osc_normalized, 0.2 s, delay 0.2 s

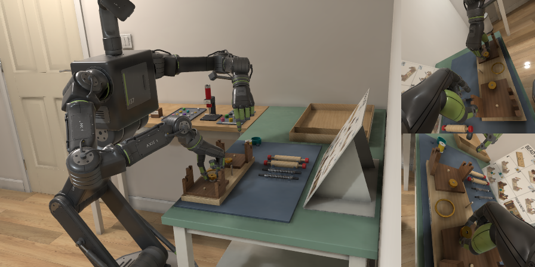R 418 -107 58, 0 1 -100, 64 77 1, 12, tips 15 27 125, 16 64 126, 7 45 69, -10 42 62, -21 41 56. L 445 102 163, 0 0 -100, -35 94 0, 19, tips 15 -23 124, 15 -71 126, 6 -43 74, -10 -40 66, -22 -39 60. Base. Camera 927 -1215 608, -41 85 -31, 91 41 -9

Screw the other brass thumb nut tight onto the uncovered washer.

[0.000, 0.000, 0.000, 0.000, 0.000, 0.000, 0.58, -0.016, -0.015, -0.001, 0.007, 0.011, 0.001, 0.000, 0.000, 0.000, 0.000, 0.000, 0.000, 0.000, 0.000, 0.000, 0.000, 0.000, 0.000, 0.000, 0.000, 0.000, 0.62, 0.000, 0.000, 0.000, 0.000, 0.000, 0.000, 0.000, 0.000, 0.000, 0.000, 0.000, 0.000, 0.000, 0.000, 0.000, 0.000, 0.000, 0.000]
